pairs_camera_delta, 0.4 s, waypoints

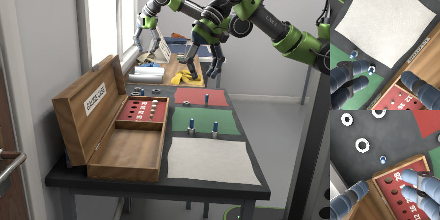R -82 -271 1286, -3 93 36, 92 17 -36, 40, tips 0 -29 146, 12 28 146, -12 28 146. L 113 -108 857, -2 93 37, -90 14 -42, 39, tips 0 29 146, 12 -28 147, -12 -28 147. Base. Camera 464, 3 -93 -36

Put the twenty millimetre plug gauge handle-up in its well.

R: position x=-2 y=+84 z=+32 rotation rx=+0.0 ry=+0.0 rz=+0.1 thumb thumb_x=+0 thumb_y=+0 thumb_z=+0 index index_x=+0 index_y=+0 index_z=+1 middle middle_x=+0 middle_y=+0 middle_z=+1 | L: position x=-2 y=+85 z=+32 rotation rx=+0.1 ry=+0.0 rz=+0.0 grip=+1 thumb thumb_x=+0 thumb_y=+0 thumb_z=+0 index index_x=+0 index_y=+0 index_z=+0 middle middle_x=+0 middle_y=+0 middle_z=+0 | base forward=+0 left=+0 turn_left=+0.0
